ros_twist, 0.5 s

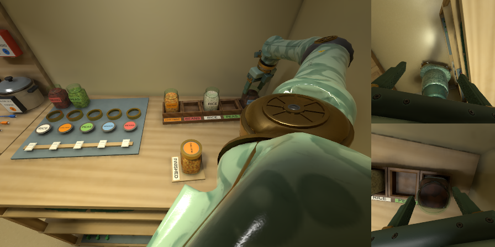R 155 -826 140, 15 -11 -98, -59 -81 0, 79. L 570 149 186, -3 0 -100, 0 -100 0, 110. Base. Head -59 45. Camera 87 -70 580, 36 -61 -70, -86 -51 0

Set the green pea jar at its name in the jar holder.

right_twist: {linear: {x: 0.014, y: 0.006, z: 0.051}, angular: {x: 0.00, y: 0.00, z: 0.00}}
right_gripper: {position: 0.079}
left_twist: {linear: {x: 0.000, y: 0.000, z: 0.000}, angular: {x: 0.00, y: 0.00, z: 0.00}}
left_gripper: {position: 0.110}
cmd_vel: {linear: {x: 0.000, y: 0.000}, angular: {z: 0.000}}
head: {pan: 0.00, tilt: 0.00}
